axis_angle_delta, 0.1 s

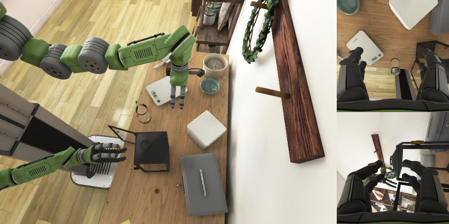R 470 -80 222, 95 14 26, 26 5 -97, 43, tips 18 -30 147, 18 30 147, -18 30 147, -18 -30 147. L 681 197 281, 0 0 -100, 0 -100 0, 126, tips 18 74 147, 18 -74 147, -18 -74 147, -18 74 147. Camera 713 -211 874, -10 45 -89, 99 13 -4

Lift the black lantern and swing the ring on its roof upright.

right position: 2.2 0.3 -0.8; gripper: 4.3; thumb: 0.0 0.0 0.0; index: 0.0 0.0 0.0; middle: 0.0 0.0 0.0; ring: 0.0 0.0 0.0
left position: 0.0 0.0 0.0; rotation: -0.04 -1.00 -0.02 0.1
